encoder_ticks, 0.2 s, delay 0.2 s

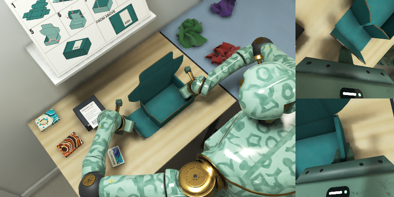R joints 66 31 -97 111 51 -92 118, 465 -103 25, 53 0 -85, 2 -100 1, 10. L joints 79 54 -98 99 109 -64 -1, 462 221 55, 1 -36 -93, -85 -49 19, 0. Torso joints 325. Base. Camera 26 424 1253, 37 -26 -89, -63 -78 -3
2799,2406,941,3307,2626,1000,3387,10,2951,2663,933,3174,3294,1324,2040,0,325,0,0,2048

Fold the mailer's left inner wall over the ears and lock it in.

2800,2407,942,3308,2627,997,3386,10,2930,2669,941,3163,3306,1356,2034,5,325,0,0,2048
